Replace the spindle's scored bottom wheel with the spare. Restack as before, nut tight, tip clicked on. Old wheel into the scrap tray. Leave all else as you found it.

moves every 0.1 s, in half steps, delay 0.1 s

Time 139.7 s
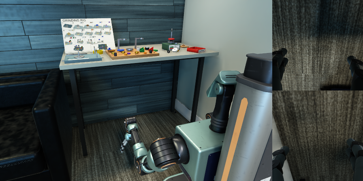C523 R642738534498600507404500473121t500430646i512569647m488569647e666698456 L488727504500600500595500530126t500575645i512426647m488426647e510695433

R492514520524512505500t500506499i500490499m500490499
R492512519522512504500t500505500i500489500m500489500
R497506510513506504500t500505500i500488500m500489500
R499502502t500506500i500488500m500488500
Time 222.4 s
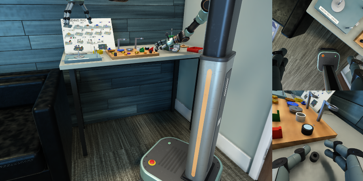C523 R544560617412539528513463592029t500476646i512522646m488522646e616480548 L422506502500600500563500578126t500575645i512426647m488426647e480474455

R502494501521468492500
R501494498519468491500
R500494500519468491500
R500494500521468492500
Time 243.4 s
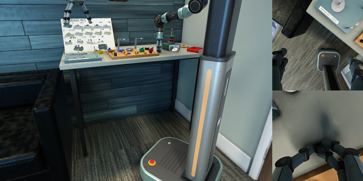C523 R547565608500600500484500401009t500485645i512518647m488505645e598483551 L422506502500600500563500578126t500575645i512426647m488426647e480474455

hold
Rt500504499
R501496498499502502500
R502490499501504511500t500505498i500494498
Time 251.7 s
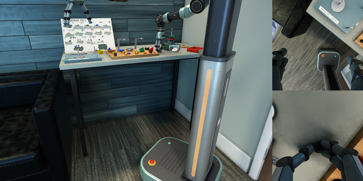C523 R549565607500600500437500423014t500484646i512515647m488514647e600483550 L422506502500600500563500578126t500575645i512426647m488426647e480474455

Rt500514494i500491496m500492496
Ri500490496m500491496
Rt500513495i500489496
Rm500491497
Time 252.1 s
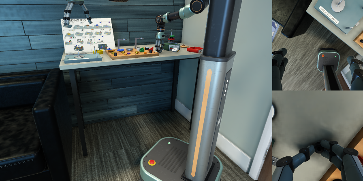C523 R549565607500600500437500423011t500486645i512514646m488514646e600483550 L422506502500600500563500578126t500575645i512426647m488426647e480474455

hold
hold
R501490498
R502478499
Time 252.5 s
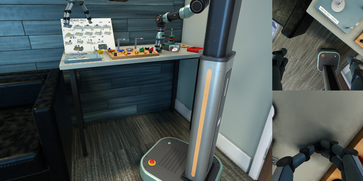C523 R549565607500600500437500423010t500487645i512514646m488514646e600483550 L422506502500600500563500578126t500575645i512426647m488426647e480474455

R505456504
R512436510
R524426524500508500500
R537424538500518500500
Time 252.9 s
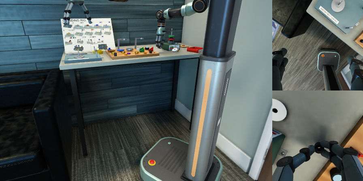C523 R550555609500600500436500423010t500487645i512514646m488514646e604482552 L422506502500600500563500578126t500575645i512426647m488426647e480474455

R544420549498522499500
R548416554498522499500
R550414555500522500500
R551416553500522500500
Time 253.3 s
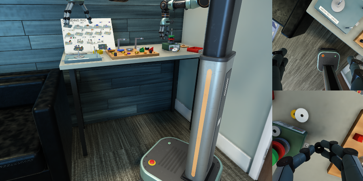C523 R560538620500600500425500434010t500487645i512514646m488514646e615473562 L422506502500600500563500578126t500575645i512426647m488426647e480474455

R551422553500524500500
R550428555500524500500
R554440558500520500500
R552458557500516500500
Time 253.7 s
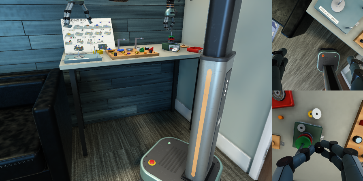C523 R571522632500600500415500448010t500487645i512514646m488514646e624459573 L422506502500600500563500578126t500575645i512426647m488426647e480474455

R539478543500510500500
R524496524500506500500
R512502508
hold
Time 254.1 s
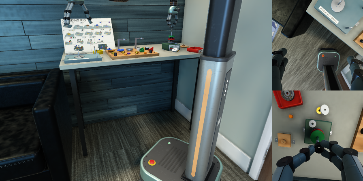C523 R578519641500600499411499454010t500487645i512514646m488514646e626453577 L422506502500600500563500578126t500575645i512426647m488426647e480474455

hold
hold
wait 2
R501500496
R502504494502502501500
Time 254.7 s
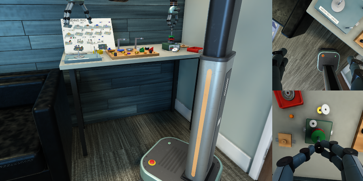C523 R578519641500600500411500454010t500487645i512514646m488514646e626453577 L422506502500600500563500578126t500575645i512426647m488426647e480474455

R502506494
R501506496
R501506498
R501508498
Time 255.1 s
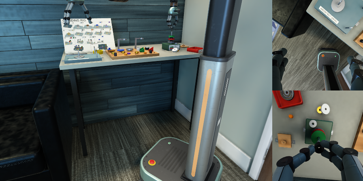C523 R578521640500600500411500455010t500487645i512514646m488514646e626454576 L422506502500600500563500578126t500575645i512426647m488426647e480474455

R499508496
R499506496
R501502496
hold
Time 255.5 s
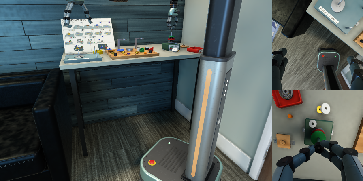C523 R578523641500600500411500455010t500487645i512514646m488514646e625455576 L422506502500600500563500578126t500575645i512426647m488426647e480474455

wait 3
R501496496
hold
hold
R501496496
hold
R501500496
R501516496
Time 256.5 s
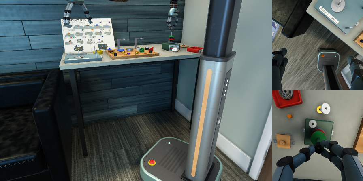C523 R578523640500600500411500455010t500487645i512514646m488514646e625455576 L422506502500600500563500578126t500575645i512426647m488426647e480474455

R501534496
R499544496
R499540496t500511495m500489496
R501528496
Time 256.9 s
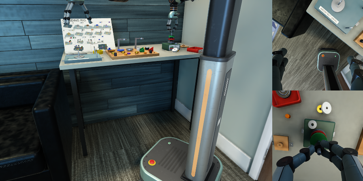C523 R578529640500600500411500455010t500487645i512514646m488514646e622459574 L422506502500600500563500578126t500575645i512426647m488426647e480474455

R501514496
R501508496
R501506496t500509496i500493497m500492497
Rt500503499i500498499m500497499
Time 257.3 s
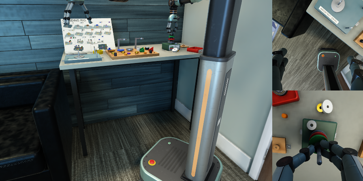C523 R578534640500600500411500455010t500486645i512513646m488514646e620461573 L422506502500600500563500578126t500575645i512426647m488426647e480474455

Rt500499500i500501500m500501500
Rt500498500i500502500m500502500
Rt500497500i500503500m500503500
Rt500496500i500504500m500504500
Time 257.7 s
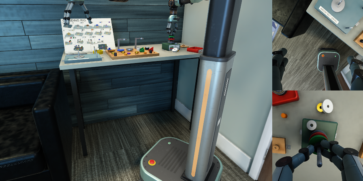C523 R578535640500600500411500455014t500484646i512515647m488515647e620461573 L422506502500600500563500578126t500575645i512426647m488426647e480474455

Rt500493500i500507500m500508500
Ri500505500m500505500
hold
hold
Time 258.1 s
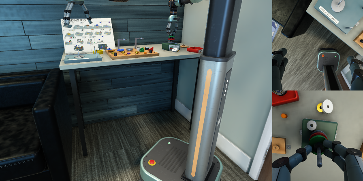C523 R578535640500600500411500455026t500478646i512521646m488522647e620461573 L422506502500600500563500578126t500575645i512426647m488426647e480474455

hold
hold
R499484498
R499470496
R501468484499498502500
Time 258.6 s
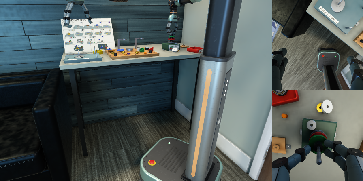C523 R578533640500600500411500455028t500477646i512522646m488522647e620461573 L422506502500600500563500578126t500575645i512426647m488426647e480474455

R500476466497496503500
R497500441496492507500
R497526420493490510500
R497546411492488512500
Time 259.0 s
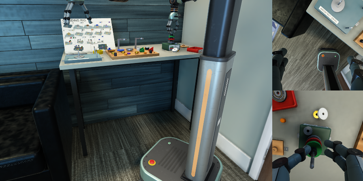C523 R578532632496600498413496451028t500477646i512522646m488522647e628457572 L422506502500600500563500578126t500575645i512426647m488426647e480474455

R494558415492486514500
R495570421492486514500
R496576432492488512500
R497562447493490510500
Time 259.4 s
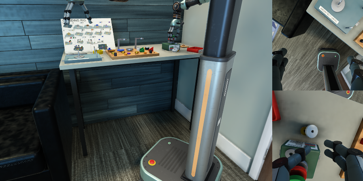C523 R576545614487599491419485443028t500477646i512522646m488522647e635459565 L422506502500600500563500578126t500575645i512426647m488426647e480474455

R498542464496492507500
R500522479
hold
R501498496500500500500
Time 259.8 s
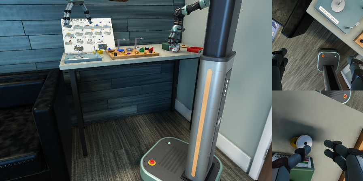C523 R576553608484598488422480440028t500477646i512522646m488522647e634465559 L422506502500600500563500578126t500575645i512426647m488426647e480474455

hold
R501498498
R501508498
R501516498
R501520498
R499518498
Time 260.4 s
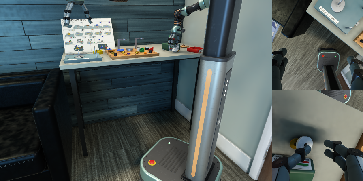C523 R576556608484598488422480440028t500477646i512522646m488522647e632466559 L422506502500600500563500578126t500575645i512426647m488426647e480474455

R499514498
R501510498
R501508498
R501506498
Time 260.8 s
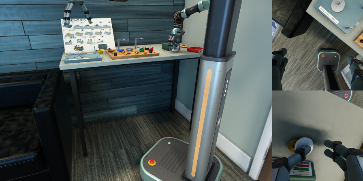C523 R576559608484598488422479440028t500477646i512522646m488522647e630469558 L422506502500600500563500578126t500575645i512426647m488426647e480474455

hold
R501502496
hold
hold
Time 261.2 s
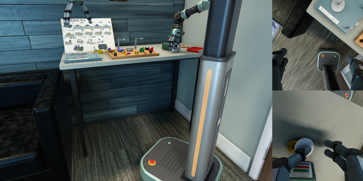C523 R576560608484598488422480440027t500478645i512522646m488522647e629469557 L422506502500600500563500578126t500575645i512426647m488426647e480474455

Rt500498501
hold
R498500493
R495502490
R493504488t500498501
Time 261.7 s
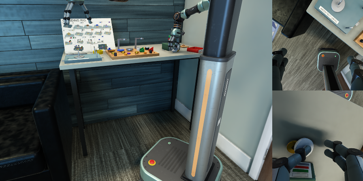C523 R576560608484598488422480440028t500477645i512522646m488522647e629469557 L422506502500600500563500578126t500575645i512426647m488426647e480474455

R494504486
R494504486
R494506486498500501500
R495508488
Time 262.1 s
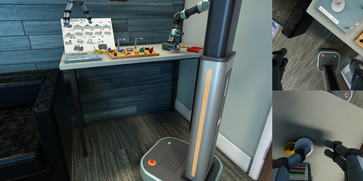C523 R574561606484598488422480440028t500477646i512522646m488522647e629470556 L422506502500600500563500578126t500575645i512426647m488426647e480474455

R497510491
R497512491
R495514488
R493514483
